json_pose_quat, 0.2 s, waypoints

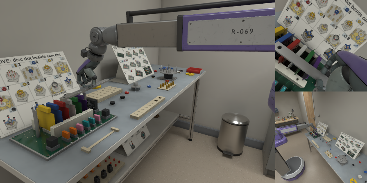R 778 -145 142, -19 4 -98, 95 -23 -19, 0, tips 18 32 105, 18 62 105, 7 32 70, -8 29 64, -17 31 57. Base. Camera 336 520 394, 30 -90 -32, -95 -32 2
{"arm": {"position": [0.778, -0.145, 0.142], "rotation": [0.075, -0.780, -0.618, 0.062], "gripper": 0.000, "thumb": [0.018, 0.032, 0.105], "index": [0.018, 0.062, 0.105], "middle": [0.007, 0.032, 0.070], "ring": [-0.008, 0.029, 0.064], "little": [-0.017, 0.031, 0.057]}, "base": [0.000, 0.000, 0.000]}

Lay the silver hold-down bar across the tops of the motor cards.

{"arm": {"position": [0.803, -0.109, 0.154], "rotation": [0.077, -0.780, -0.618, 0.062], "thumb": [0.018, 0.035, 0.102], "index": [0.019, 0.057, 0.103], "ring": [-0.008, 0.029, 0.063]}, "base": [0.000, 0.001, 0.000]}
